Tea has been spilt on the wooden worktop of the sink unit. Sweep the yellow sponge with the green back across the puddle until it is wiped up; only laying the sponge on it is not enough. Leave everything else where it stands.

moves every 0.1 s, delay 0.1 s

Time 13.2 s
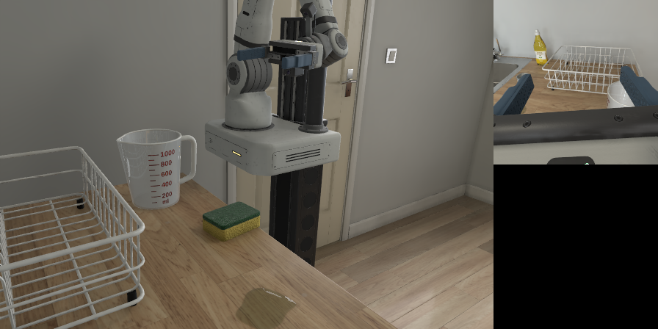C519 R508510444429507430430494571110e519429526

hold
R499504498501500499500
R498510494503500497500
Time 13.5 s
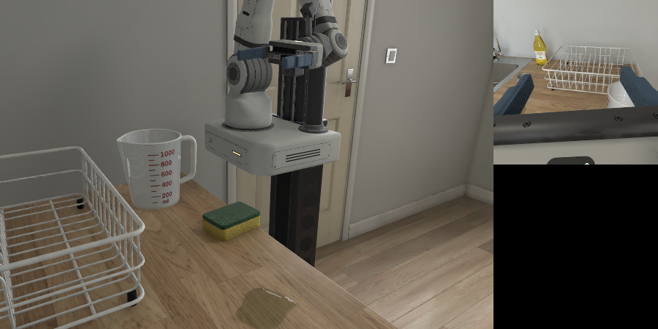C519 R508510444429507430430494571110e519429526

R496518488505501494500
R494525483508501491500
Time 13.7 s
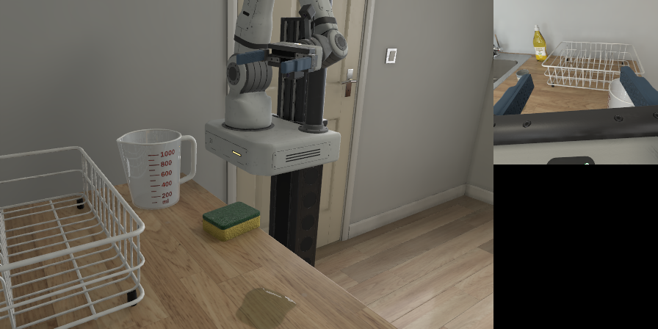C519 R508513442429511431430494571110e519429525

R494531479510501489500
R493535477510501487500
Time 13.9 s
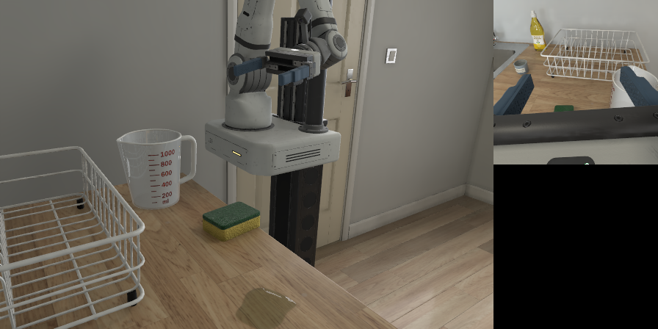C519 R506519438429521432430494571110e519430523

R493536476510502487500
R493536477511502487500
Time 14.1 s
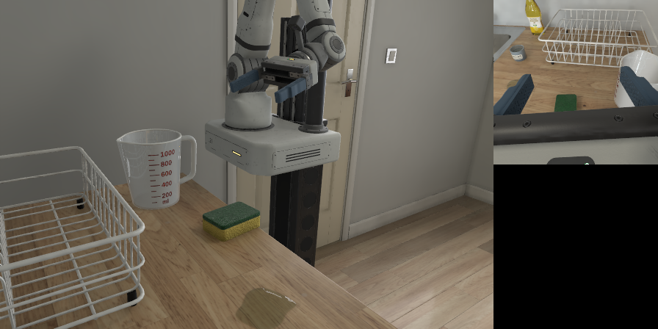C519 R505527433431532435431496572110e520431518

R493536477511501486500
R493536477511501486500
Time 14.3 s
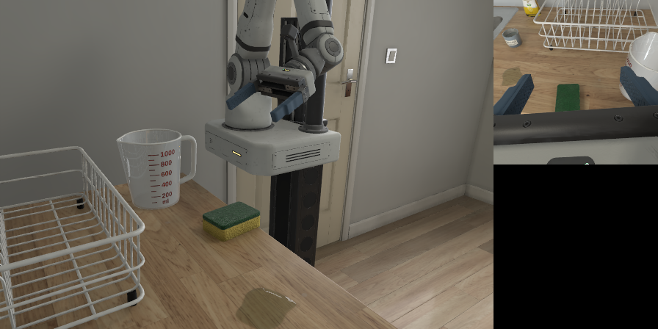C519 R503535428434544439431497573110e520432513

R494536477511502487500
R494536477511502487500
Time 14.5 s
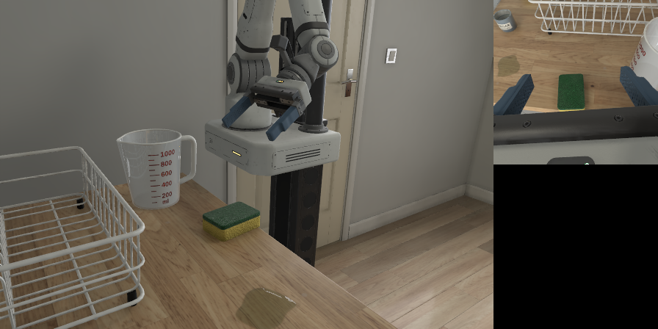C519 R501543423438555444432498573110e519434508

R494533478510501487500
R495529480509501488500
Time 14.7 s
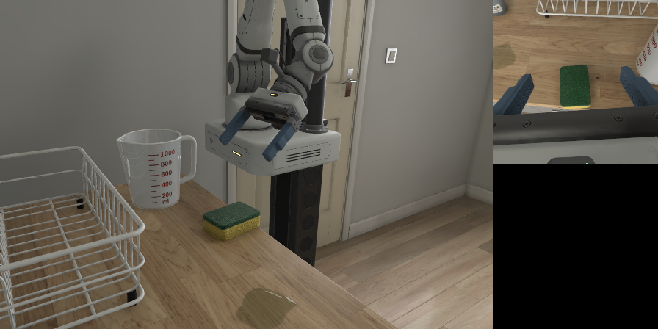C519 R500550418443565450433499574110e518436502

R496523485507501491500
R498517489505501494500
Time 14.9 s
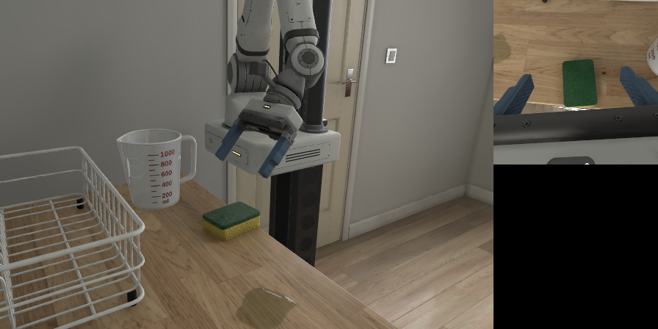C519 R499556414449573455434500575110e517439497

R499510494503501496500
hold
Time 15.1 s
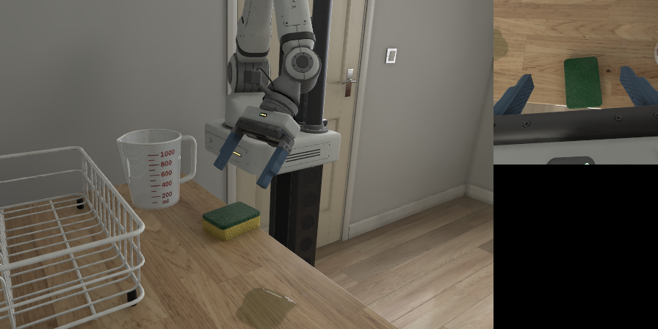C519 R498560412451576458434500575110e516441493

hold
hold
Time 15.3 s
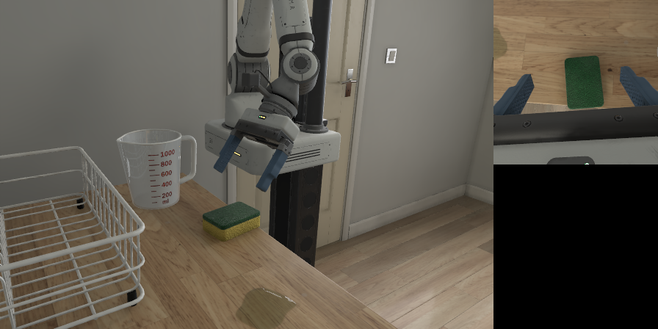C519 R498560411452577458435500576110e516442492

hold
R499508502500500500478
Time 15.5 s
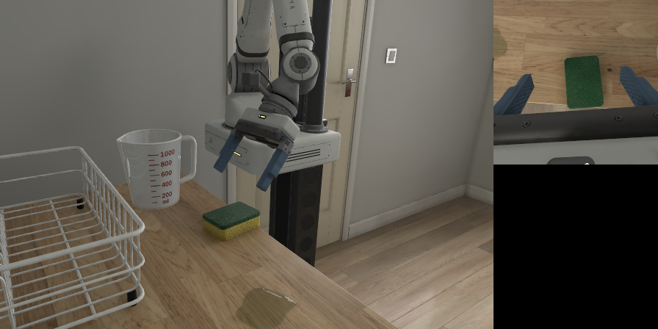C519 R498560412452577458434500576110e516441492

R497518503
R496528504
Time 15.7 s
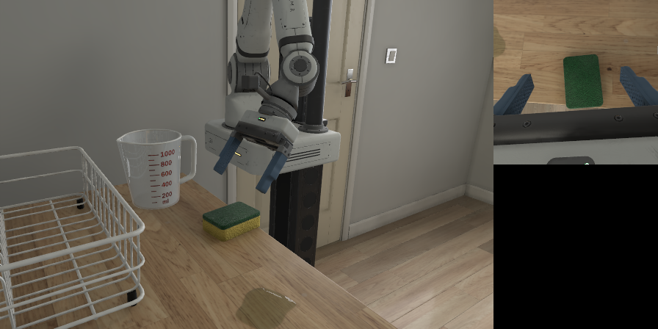C519 R498562412452577458434500576109e516442492

R496533504
R495531502
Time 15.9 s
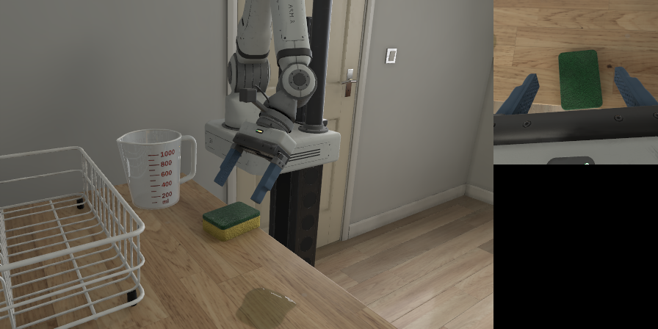C519 R497569413452577458435500576091e516444488

R495526499
R495520497
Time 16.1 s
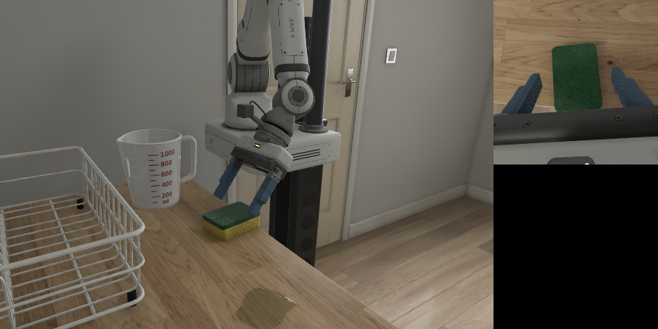C519 R496575413452577458435500576088e517448483

R496514497
R498507498
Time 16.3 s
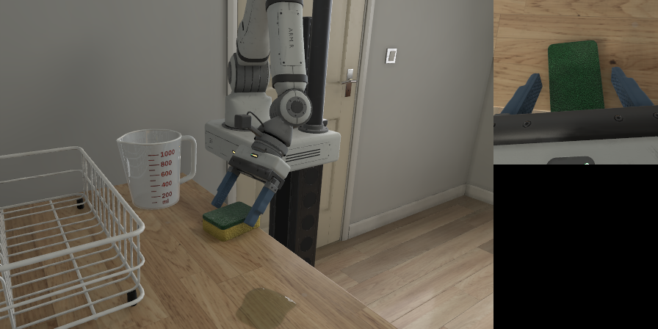C519 R495580412452577458435500576088e517451479

hold
hold
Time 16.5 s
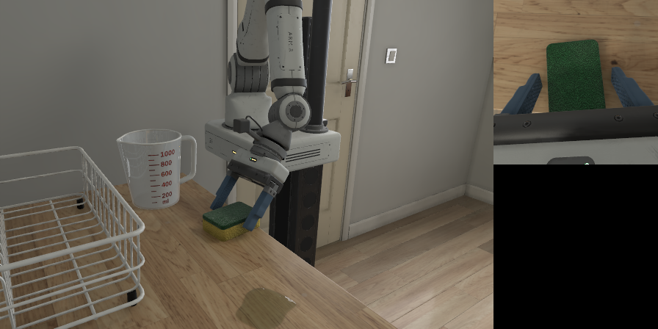C519 R495581412452577458434500576088e516452478

R500500500500500500460
R500500500500500500460
